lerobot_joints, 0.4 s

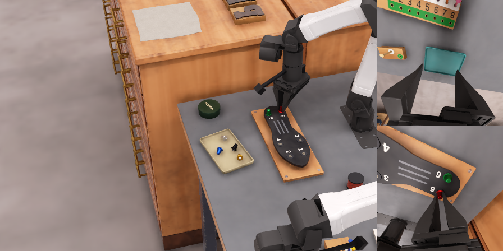R joints -28 -9 129 60 90 114, 287 -377 831, 0 0 -100, 61 -79 0, 12. L joints 0 24 78 77 88 2, 396 295 889, 1 -4 -100, -4 100 -4, 75. Camera 725 1032 2048, -8 -75 -66, -99 16 -6
{"right_j1.pos": -28.3, "right_j2.pos": -9.5, "right_j3.pos": 129.4, "right_j4.pos": 60.2, "right_j5.pos": 90.2, "right_j6.pos": 114.2, "right_grip.pos": 16, "left_j1.pos": -0.5, "left_j2.pos": 23.9, "left_j3.pos": 78.4, "left_j4.pos": 77.5, "left_j5.pos": 87.7, "left_j6.pos": 1.9, "left_grip.pos": 100}

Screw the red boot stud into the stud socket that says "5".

{"right_j1.pos": -28.3, "right_j2.pos": -9.5, "right_j3.pos": 129.4, "right_j4.pos": 60.4, "right_j5.pos": 90.1, "right_j6.pos": 114.4, "right_grip.pos": 33, "left_j1.pos": -0.5, "left_j2.pos": 23.9, "left_j3.pos": 78.4, "left_j4.pos": 77.5, "left_j5.pos": 87.7, "left_j6.pos": 1.9, "left_grip.pos": 100}
